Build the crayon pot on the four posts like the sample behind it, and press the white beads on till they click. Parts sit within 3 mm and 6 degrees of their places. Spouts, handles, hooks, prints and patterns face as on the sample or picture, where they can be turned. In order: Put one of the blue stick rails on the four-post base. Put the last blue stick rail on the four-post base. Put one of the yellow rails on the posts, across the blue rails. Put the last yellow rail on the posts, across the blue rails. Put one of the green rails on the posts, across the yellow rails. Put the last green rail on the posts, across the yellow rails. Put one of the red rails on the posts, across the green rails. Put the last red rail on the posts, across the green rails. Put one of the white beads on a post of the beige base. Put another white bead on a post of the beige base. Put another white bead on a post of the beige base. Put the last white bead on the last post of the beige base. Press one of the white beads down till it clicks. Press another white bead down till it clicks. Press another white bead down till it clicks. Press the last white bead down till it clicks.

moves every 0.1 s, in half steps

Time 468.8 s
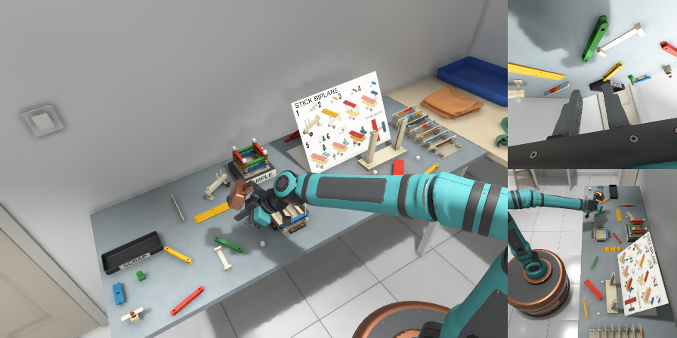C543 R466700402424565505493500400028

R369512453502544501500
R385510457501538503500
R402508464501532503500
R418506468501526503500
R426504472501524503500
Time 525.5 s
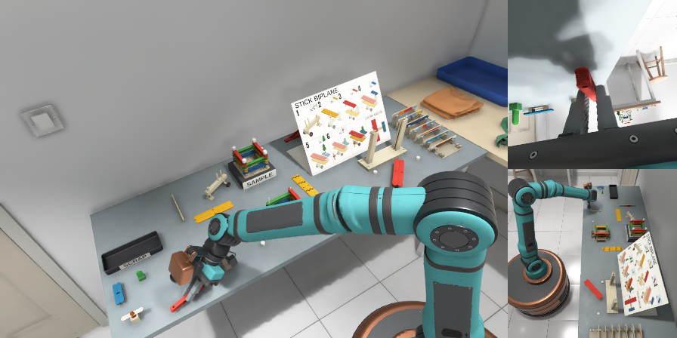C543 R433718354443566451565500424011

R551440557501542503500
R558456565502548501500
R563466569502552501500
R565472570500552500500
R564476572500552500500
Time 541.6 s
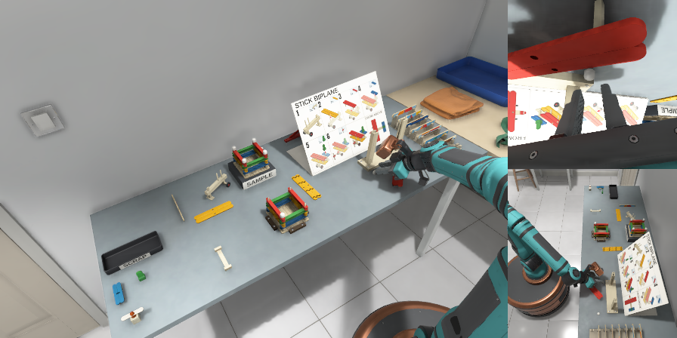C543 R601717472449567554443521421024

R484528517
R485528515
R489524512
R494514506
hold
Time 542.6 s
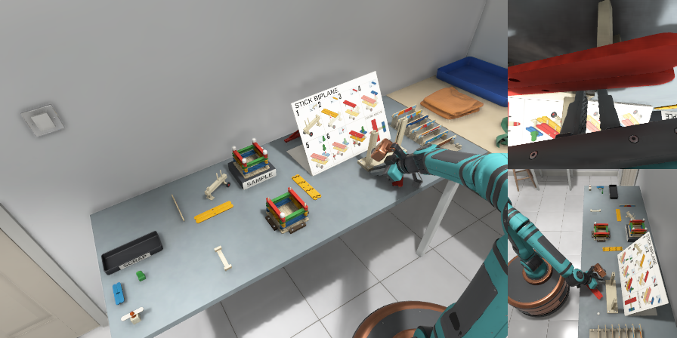C543 R599722475449567554443521421015

hold
R499496497
R499486497
R497472496
R481448490
R459430483499498502500
R426426470496498503500
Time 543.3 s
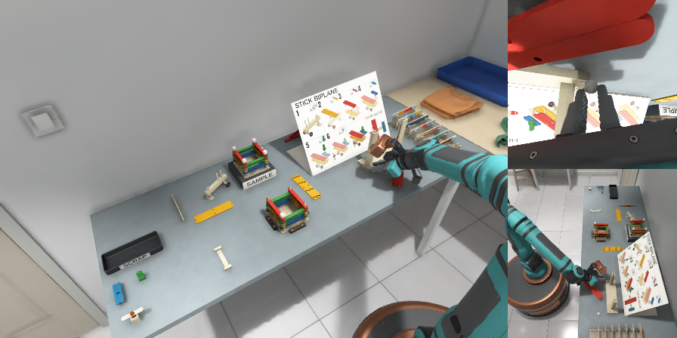C543 R596715474449567554443520420015

R397432459494496503500
R377444451493494505500
R365454447492494507500
R360460444492494507500
R358464443492494507500
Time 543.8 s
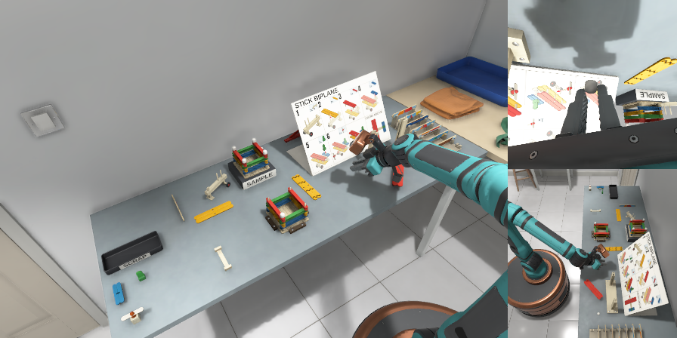C543 R572706466446568549445515418015

R358464443492494507500
R358466443492494507500
R358466443492494507500
R358466443492492507500
R358464443492492507500
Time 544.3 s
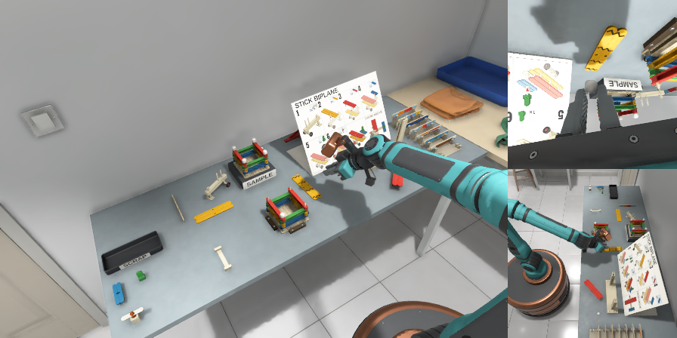C543 R546700456442569543447508415015

R358466443492492507500
R357468445492494507500
R362474445492494507500
R379490452492494507500
R402508459
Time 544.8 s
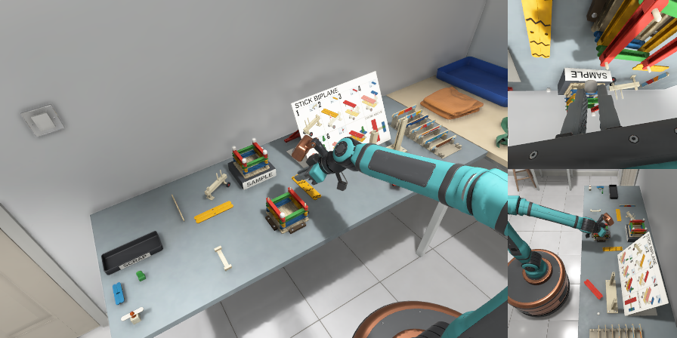C543 R520695446438569537450502413015

R435524473495496504500
R465532484
R486526493
hold
hold
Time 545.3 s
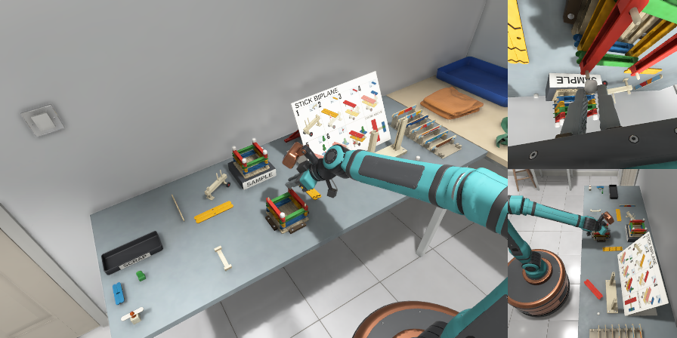C543 R514700444436568535452500413015

hold
hold
R501498498504500497500
R501496498507500495500
R501496498514500491500
R503494499519500490500
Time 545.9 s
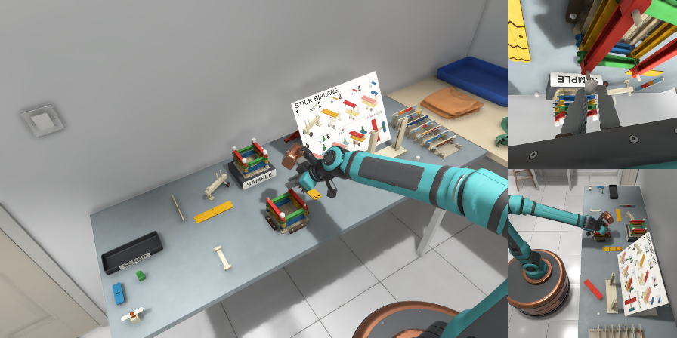C543 R514700444438569538452505413015

R503494499523500487500
R501494498524500488500
R501496498521500491500
R501498498517500493500
hold
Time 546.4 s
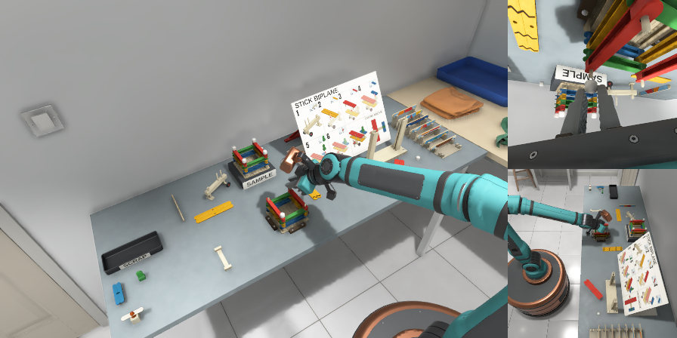C543 R514700444443567547452520414015

hold
R501498498503500499500
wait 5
R503498499
hold
hold
hold
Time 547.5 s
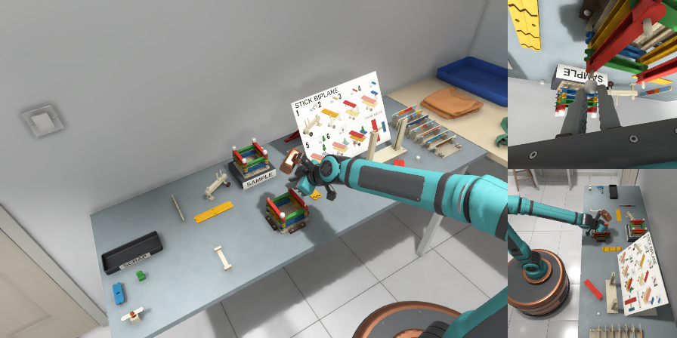C543 R514700444443567548453521415015

R503500499499500497500
R500502500
R500506500
R500508500
R501510498
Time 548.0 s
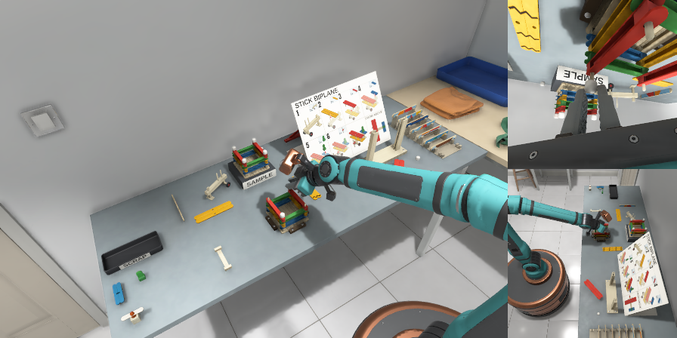C543 R514701444444568548453522414015

R501512498
R501512498
R501510498
R501506498
hold
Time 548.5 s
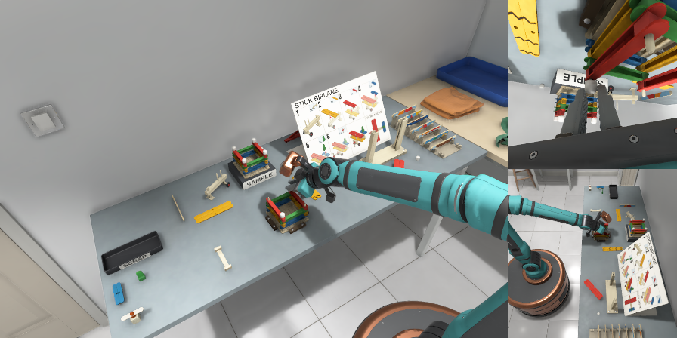C543 R514703444444568548453522414015

hold
R501500498
hold
hold
R501500498500500500517
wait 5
R503484499
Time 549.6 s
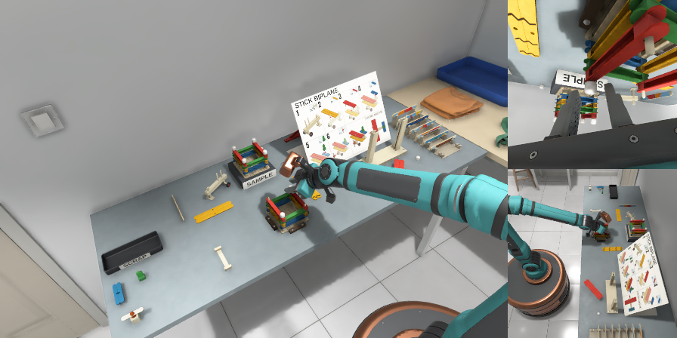C543 R514704444444567548453522415032

R503470499
R506454501500502500500
R514446503
R539452512497508501500
R570466521497512501500
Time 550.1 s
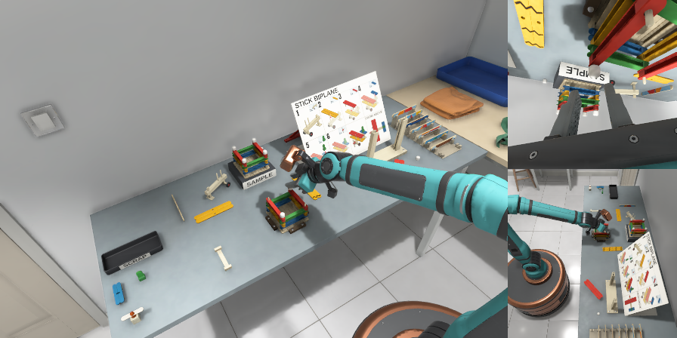C543 R515697444444568548452521415032

R606484531496520503500
R629500539495524504500
R644508544495526504500
R650514546494526503500
R654516547494528503500
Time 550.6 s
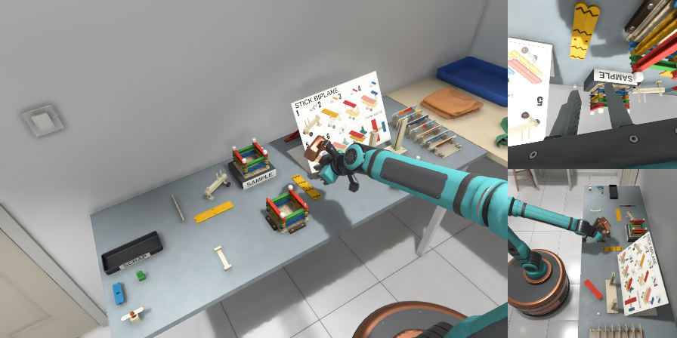C543 R538696451450568554440517422032

R654518547494528503500
R655518548495528504500
R655518548495528504500
R655518548495528504500
R654518547496528503500
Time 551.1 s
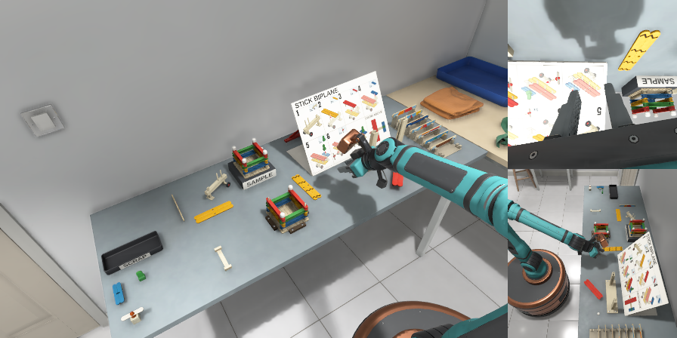C543 R567699460457569559427512433032

R655518546498530504500
R655518546497530505500
R656518547497530505500
R655518548497528505500
R655518548497528505500
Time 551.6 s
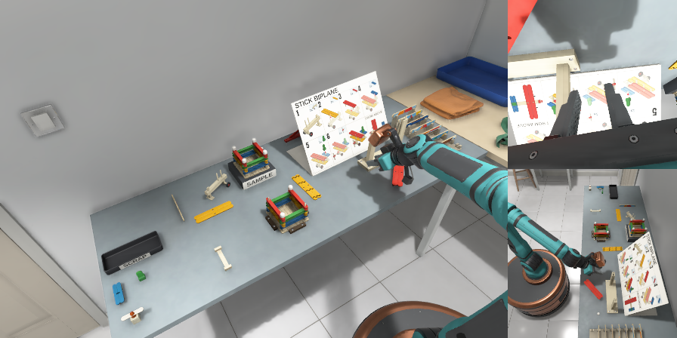C543 R595703469466568564416508447032

R654518547497528505500
R655518546497528505500
R655518546497528505500
R656518547500528504500
R654518547500528504500
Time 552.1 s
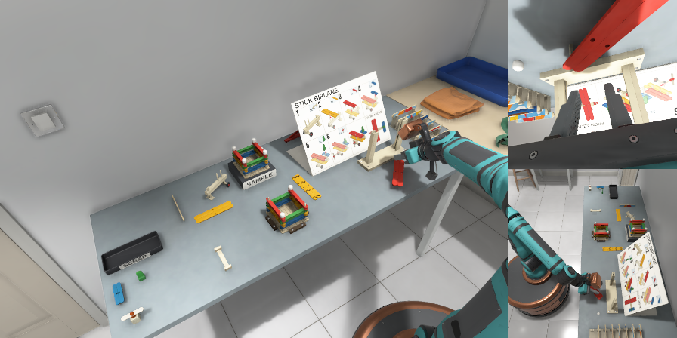C543 R624707478474568568407503462032

R646520545500526504500
R631522542500524504500
R598532536498520504500
R566536530
R533540524500508500500
